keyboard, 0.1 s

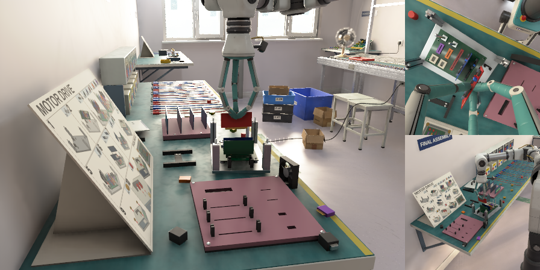R 86 216 807, 0 100 -2, 3 -2 -100, 0, tips 0 -10 198, 5 3 197, -3 3 199. Base. Camera 361, 0 32 95, 100 1 0

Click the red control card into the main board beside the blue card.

> d2 f13 w13 z45
